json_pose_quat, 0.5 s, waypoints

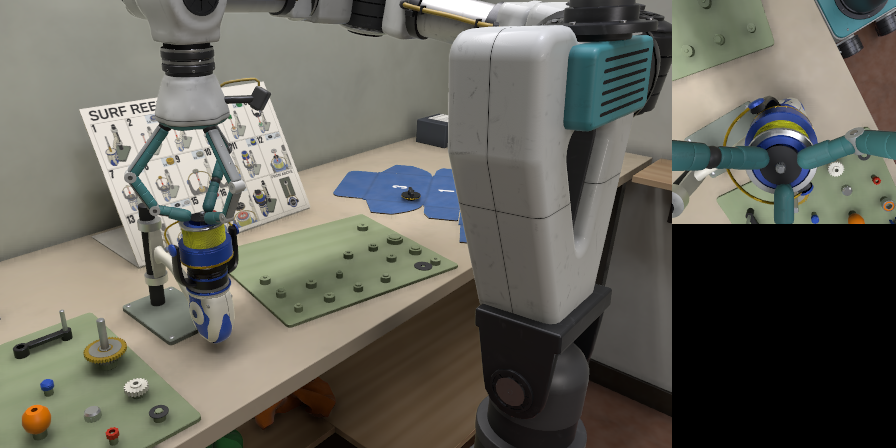R 399 156 173, 0 0 -100, -49 87 0, 24, tips 0 -19 166, 15 9 167, -16 9 167. Camera -204 550 486, 63 -67 -39, -73 -69 1
{"arm": {"position": [0.399, 0.156, 0.173], "rotation": [0.002, -0.253, 0.968, 0.000], "gripper": 0.024, "thumb": [0.000, -0.019, 0.166], "index": [0.015, 0.009, 0.167], "middle": [-0.016, 0.009, 0.167]}}

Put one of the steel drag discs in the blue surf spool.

{"arm": {"gripper": 0.033, "thumb": [0.000, -0.023, 0.167], "index": [0.020, 0.011, 0.168], "middle": [-0.020, 0.011, 0.168]}}
